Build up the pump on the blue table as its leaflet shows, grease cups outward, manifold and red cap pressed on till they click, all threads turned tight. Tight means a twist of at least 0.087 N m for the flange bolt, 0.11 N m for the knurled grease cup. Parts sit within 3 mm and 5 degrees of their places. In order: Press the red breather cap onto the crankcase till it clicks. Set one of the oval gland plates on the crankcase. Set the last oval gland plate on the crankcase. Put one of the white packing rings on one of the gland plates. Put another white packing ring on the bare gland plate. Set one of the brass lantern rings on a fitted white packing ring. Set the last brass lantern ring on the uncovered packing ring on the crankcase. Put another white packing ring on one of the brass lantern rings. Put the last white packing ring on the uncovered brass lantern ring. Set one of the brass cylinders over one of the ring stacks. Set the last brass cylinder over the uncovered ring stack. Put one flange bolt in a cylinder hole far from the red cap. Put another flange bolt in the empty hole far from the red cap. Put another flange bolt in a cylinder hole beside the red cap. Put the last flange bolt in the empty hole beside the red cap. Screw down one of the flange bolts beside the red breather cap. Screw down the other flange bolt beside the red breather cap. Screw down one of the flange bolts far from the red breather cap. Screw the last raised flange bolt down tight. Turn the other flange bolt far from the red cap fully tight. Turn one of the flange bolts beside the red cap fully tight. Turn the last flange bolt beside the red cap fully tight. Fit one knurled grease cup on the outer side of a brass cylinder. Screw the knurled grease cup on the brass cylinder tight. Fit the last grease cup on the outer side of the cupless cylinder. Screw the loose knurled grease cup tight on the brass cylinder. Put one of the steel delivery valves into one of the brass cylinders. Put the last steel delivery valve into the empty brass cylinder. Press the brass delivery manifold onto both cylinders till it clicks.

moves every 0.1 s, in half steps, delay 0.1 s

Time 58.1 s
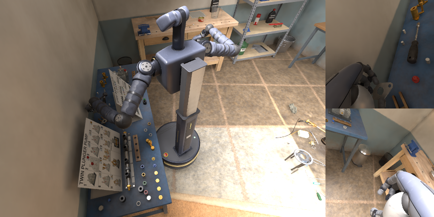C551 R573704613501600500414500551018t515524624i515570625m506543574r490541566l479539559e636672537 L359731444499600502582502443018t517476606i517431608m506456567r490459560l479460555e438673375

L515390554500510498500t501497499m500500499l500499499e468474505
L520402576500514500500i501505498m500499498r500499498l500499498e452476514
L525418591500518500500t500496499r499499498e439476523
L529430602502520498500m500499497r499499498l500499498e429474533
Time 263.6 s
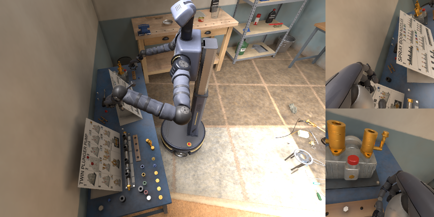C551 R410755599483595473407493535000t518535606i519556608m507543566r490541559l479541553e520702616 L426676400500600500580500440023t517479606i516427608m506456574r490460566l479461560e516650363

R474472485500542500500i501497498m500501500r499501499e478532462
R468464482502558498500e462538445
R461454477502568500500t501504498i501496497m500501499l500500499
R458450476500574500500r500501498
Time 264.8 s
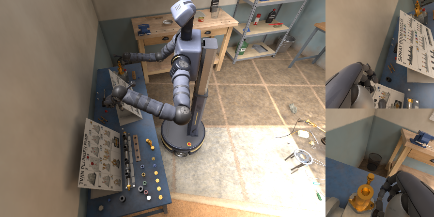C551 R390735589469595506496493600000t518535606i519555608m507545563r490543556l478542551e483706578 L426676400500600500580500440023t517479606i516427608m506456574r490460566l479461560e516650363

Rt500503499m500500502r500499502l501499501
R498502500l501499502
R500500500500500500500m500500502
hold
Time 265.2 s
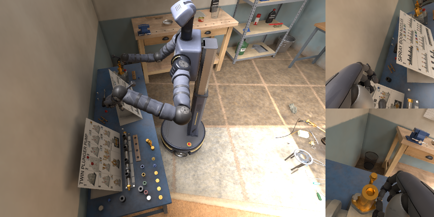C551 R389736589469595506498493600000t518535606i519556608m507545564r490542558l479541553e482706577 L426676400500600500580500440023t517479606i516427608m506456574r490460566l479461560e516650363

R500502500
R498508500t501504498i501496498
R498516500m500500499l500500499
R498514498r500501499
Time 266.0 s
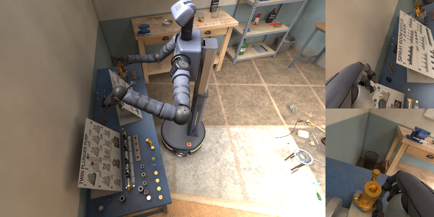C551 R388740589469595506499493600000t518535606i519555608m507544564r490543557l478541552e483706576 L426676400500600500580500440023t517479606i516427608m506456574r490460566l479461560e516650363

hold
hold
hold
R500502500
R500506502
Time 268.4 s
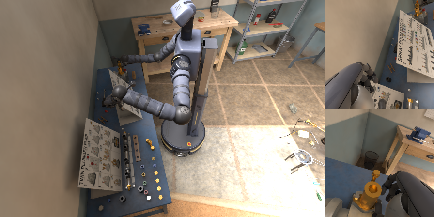C551 R388739589469595506499493600008t518530606i518564608m506543573r490542563l478539559e482706576 L426676400500600500580500440023t517479606i516427608m506456574r490460566l479461560e516650363

R500500500
Rr500499501
Rm500500501r500499501
Re495488524
R500498500e490476543
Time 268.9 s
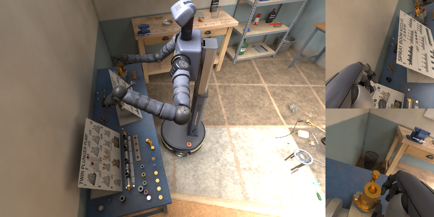C551 R388739588469595506498493600008t518530606i518564608m506543574r490541566l478539559e482705577 L426676400500600500580500440023t517479606i516427608m506456574r490460566l479461560e516650363

Re488468549
Re489466545
Re486464542
Re485462538
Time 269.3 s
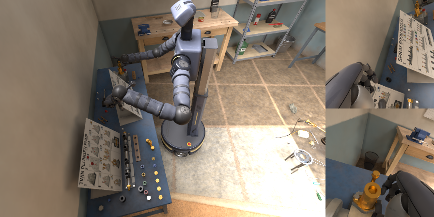C551 R388738589469595507499493600008t518530606i518564608m506543574r490540566l478539559e480698587 L426676400500600500580500440023t517479606i516427608m506456574r490460566l479461560e516650363

Re485460536
R500500500e484458532
Re483458528
Re482456524
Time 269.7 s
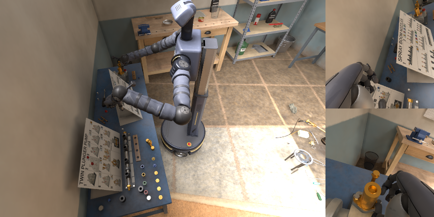C551 R388739589469595507499492600008t518530606i518564608m506543574r490540566l478539559e476689594 L426676400500600500580500440023t517479606i516427608m506456574r490460566l479461560e516650363

Re484454522
Re486466513
hold
hold
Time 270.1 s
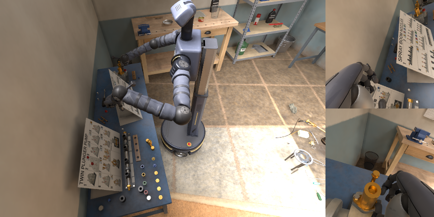C551 R388739589469595507499493600008t518530606i518564608m506543574r490540566l478539559e474683597 L426676400500600500580500440023t517479606i516427608m506456574r490460566l479461560e516650363

hold
R516496497500498498500
R537494492499496496500
R563496489501490494500
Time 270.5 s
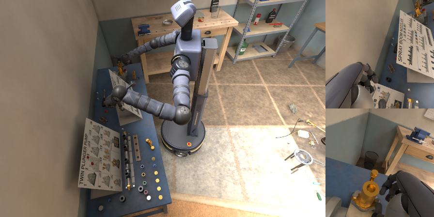C551 R391738588470595506497493600008t518530606i518564608m506543574r490540566l478539559e476683599 L425676400500600500580500440023t517479606i516427608m506456574r490460566l479461560e516650363

R585500485500486492500e543506550
R598508482500486490500e547504551
R598514480500486490500e546506544
R582528483502488491500e539512531
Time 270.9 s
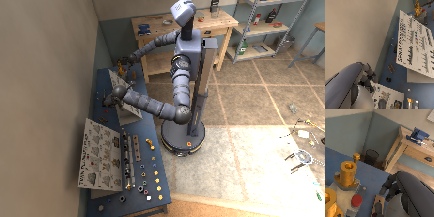C551 R411739584475597503487493599008t518530606i518564608m506543574r490540566l478539559e486685610 L426676400500600500580500440023t517479606i516427608m506456574r490460566l479461560e516650363

R561540487501490494500e530516516
R533548493e517516503
R514548497500498498500
R502540500
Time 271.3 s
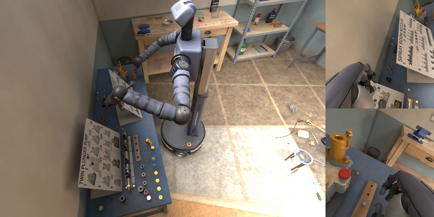C551 R419748582478597503482493598008t518530606i518564608m506543574r490540566l478539559e490688612 L426676400500600500580500440023t517479606i516427608m506456574r490460566l479461560e516650363

R500528500
R500514500
hold
hold
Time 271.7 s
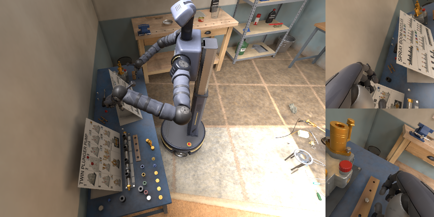C551 R419752582478598503482493598008t518530606i518564608m506543574r490540566l478539559e491689611 L426676400500600500580500440023t517479606i516427608m506456574r490460566l479461560e516650363

R486512501
R473526499500500498500
R473538499
R480542500
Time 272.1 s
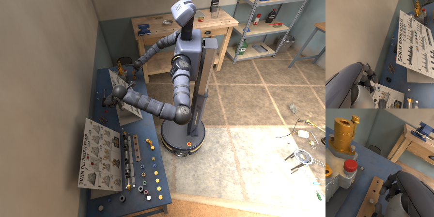C551 R415757582479598503482493598008t518530606i518564608m506543574r490540566l478539559e488691607 L426676400500600500580500440023t517479606i516427608m506456574r490460566l479461560e516650363

R490536502
R498524500
R502514500
hold
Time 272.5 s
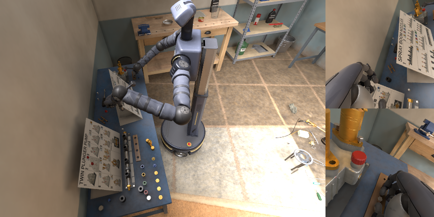C551 R414763582479598503482493598008t518530606i518564608m506543574r490540566l478539559e488694605 L426676400500600500580500440023t517479606i516427608m506456574r490460566l479461560e516650363

hold
hold
Rt500504501i501495500
hold
Ri501495500
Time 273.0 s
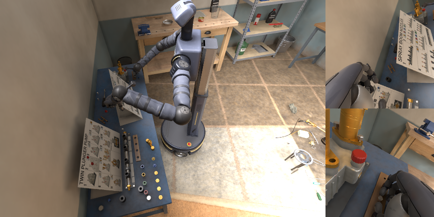C551 R414763582479598503482493598004t518533606i518560608m506543574r490540566l478539559e488694605 L426676400500600500580500440023t517479606i516427608m506456574r490460566l479461560e516650363

Rt499502500i500495500
Ri500495500
Rt500502500i500497500
Rt500500499i500498498
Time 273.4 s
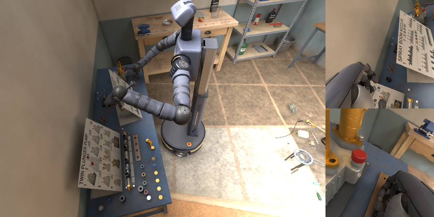C551 R414763582479598503482493598000t517535607i518557609m506543574r490540566l478539559e488694605 L426676400500600500580500440023t517479606i516427608m506456574r490460566l479461560e516650363

Rt501503498i501496497m500500497r500500498l501500498
Rt501505497i502494496r500500497
Ri501494497m500500497l501500497
Rt501506497i501493497m500500497r500500497
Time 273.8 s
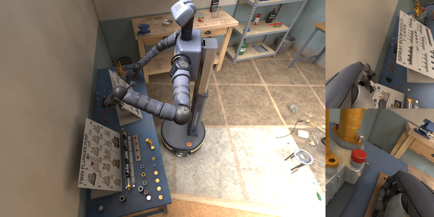C551 R414763582479598503482493598000t518535606i519556607m506543571r490540563l479539557e488694605 L426676400500600500580500440023t517479606i516427608m506456574r490460566l479461560e516650363

Rt500504498i500495498m500500497r500500497l501500498
Rt500502499i500497499m500500497l500500498
Rm500500497r500500497l500500498
Rr500501498l500501498
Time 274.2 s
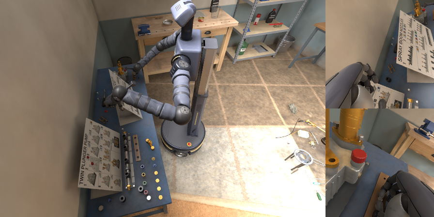C551 R414763582479598503482493598000t518535606i519556608m506543568r490540560l479539554e488694605 L426676400500600500580500440023t517479606i516427608m506456574r490460566l479461560e516650363

R500490500m500501498
R500472500
R500462500e495482513
R500466500
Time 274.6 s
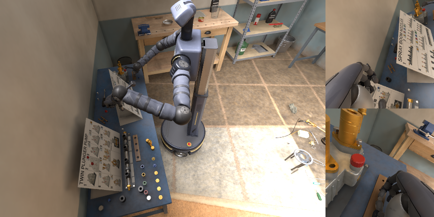C551 R414758582479598503482493598000t518535606i519556608m506544566r490541559l479540553e488692606 L426676400500600500580500440023t517479606i516427608m506456574r490460566l479461560e516650363

R500478502
hold
R500498500
hold
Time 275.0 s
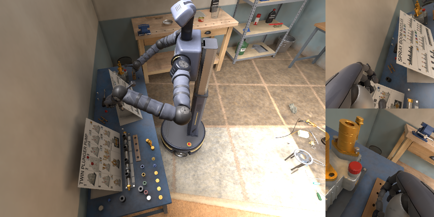C551 R414755582479598503482493598000t518535606i519556608m506544566r490541559l479540553e488690607 L426676400500600500580500440023t517479606i516427608m506456574r490460566l479461560e516650363

hold
R500482500
R498462500
R493436497500498500500
R484422491500496500500
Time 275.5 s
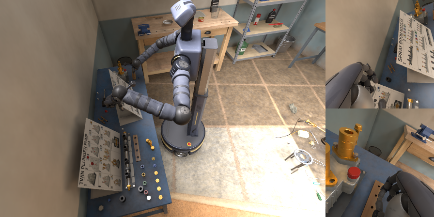C551 R414748582479598503481493598000t518535606i519556608m506544566r490541559l479540553e487688609 L426676400500600500580500440023t517479606i516427608m506456574r490460566l479461560e516650363

R461428479500492500500e468466492
R438444468500486500500t500502500r499501500
R431462463500484500500
R435478464500484498500
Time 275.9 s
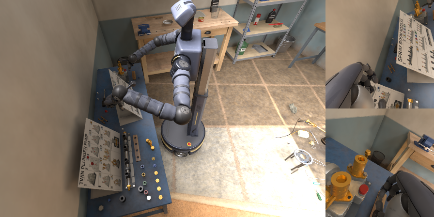C551 R403735576479598501473493596001t518534606i519556608m506544566r490542559l479540553e480682605 L426676400500600500580500440023t517479606i516427608m506456574r490460566l479461560e516650363

R447490472500488500500t500503499
R457498480500490500500
R473508487t501504498i501496497r500501499l500501500
R487514495t501503499i501497498
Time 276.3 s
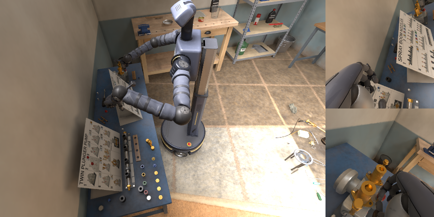C551 R393735571480598499466494594000t517534606i519555608m506544566r490542559l479540553e474681598 L426676400500600500580500440023t517479606i516427608m506456574r490460566l479461560e516650363

R496512499
Rt500503499
Rr500499500
hold
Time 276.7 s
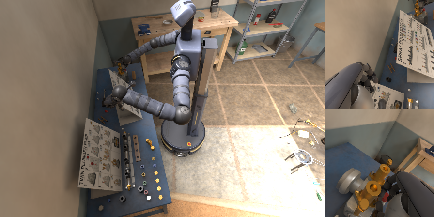C551 R393736571479598499466493594000t518534606i519555608m506544566r490542558l478541553e474682598 L426676400500600500580500440023t517479606i516427608m506456574r490460566l479461560e516650363

R500502500
R500510500500500502500t500504498i500496498r500500499
R502516500m500500499r500501499l500500499
R502516500t501505498
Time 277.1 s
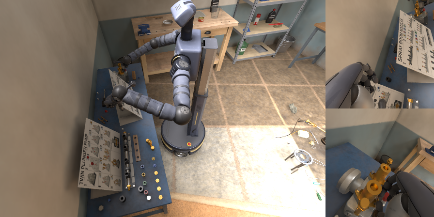C551 R393738571479598500466493594000t517535606i519555608m506544565r490542558l478541553e475683597 L426676400500600500580500440023t517479606i516427608m506456574r490460566l479461560e516650363

R500510500r500501499
R500506500
R500504500
hold
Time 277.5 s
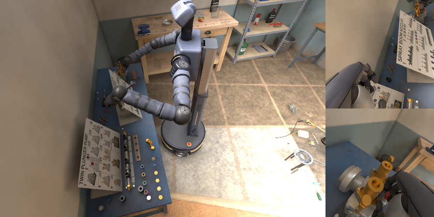C551 R393740571479598500466493594000t518535606i519555608m506544565r490543557l478541552e475684597 L426676400500600500580500440023t517479606i516427608m506456574r490460566l479461560e516650363

hold
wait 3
R500500502
R501502504
R501504504
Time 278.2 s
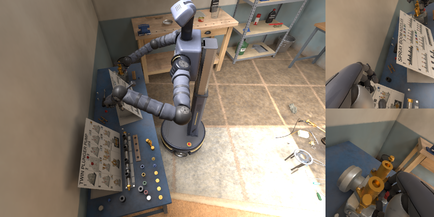C551 R393740571479598500466493594000t518535606i519555608m506544565r490543557l478541552e475684597 L426676400500600500580500440023t517479606i516427608m506456574r490460566l479461560e516650363

R500506502
R500506500
R500506500
R500504500
